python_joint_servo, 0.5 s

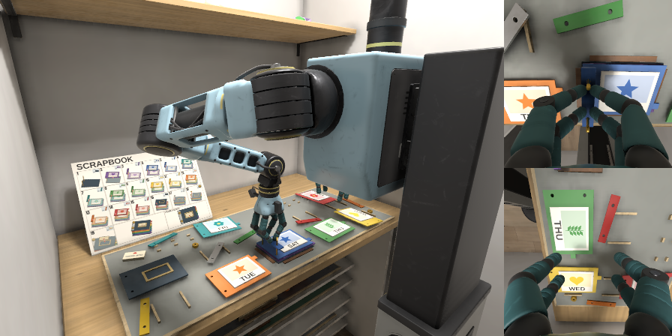R joints 92 71 -119 134 -110 70 -116, 326 -241 127, 0 0 -100, 100 3 0, 72, tips 19 -44 131, 19 44 131, -19 44 131, -19 -44 131. L joints 79 28 -115 119 -115 69 8, 311 63 69, 0 0 -100, 1 -100 0, 3, tips 19 10 129, 19 -9 130, -19 -9 130, -19 10 130. Torso joints 762. Base. Camera -256 520 501, 78 -55 -29, -58 -81 -1
right.servo_j([1.598, 1.241, -2.071, 2.335, -1.912, 1.229, -2.025])
right.gripper.move(0.072)
right.move_thumb(0.019, -0.044, 0.131)
right.move_index(0.019, 0.044, 0.131)
right.move_middle(-0.019, 0.044, 0.131)
right.move_ring(-0.019, -0.044, 0.131)
left.servo_j([1.380, 0.496, -2.012, 2.069, -2.002, 1.203, 0.133])
left.gripper.move(0.003)
left.move_thumb(0.019, 0.010, 0.129)
left.move_index(0.019, -0.009, 0.130)
left.move_middle(-0.019, -0.009, 0.130)
left.move_ring(-0.019, 0.010, 0.130)
torso.move(0.762)
base.move(0.000, 0.000, 0.000)

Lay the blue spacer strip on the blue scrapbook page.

right.gripper.move(0.073)
right.move_thumb(0.019, -0.044, 0.132)
left.servo_j([1.349, 0.481, -2.030, 2.033, -2.033, 1.180, 0.132])
left.gripper.move(0.000)
left.move_thumb(0.019, -0.009, 0.118)
left.move_index(0.019, 0.021, 0.110)
left.move_middle(-0.019, 0.021, 0.110)
left.move_ring(-0.019, -0.020, 0.110)
